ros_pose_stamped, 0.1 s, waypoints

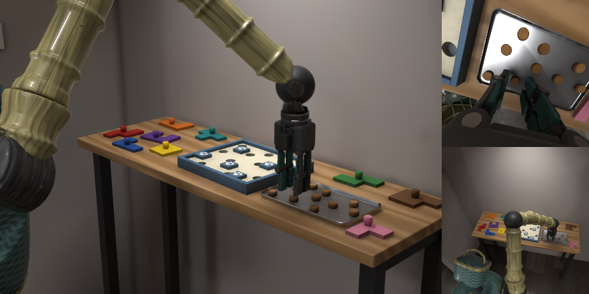R 630 -475 50, 1 0 -100, -5 -100 0, 32. Base. Camera -530 -1276 597, 71 63 -31, 66 -75 -1
pose: {position: {x: 0.6302, y: -0.4746, z: 0.0497}, orientation: {x: 1.000, y: -0.024, z: 0.004, w: 0.002}}
gripper: {position: 0.0319}
base: {forward: 0.0000, left: 0.0000, turn_left: 0.000}

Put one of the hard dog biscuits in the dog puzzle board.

pose: {position: {x: 0.6301, y: -0.4742, z: 0.0277}, orientation: {x: 1.000, y: -0.023, z: 0.004, w: 0.003}}
base: {forward: -0.0001, left: 0.0000, turn_left: 0.000}
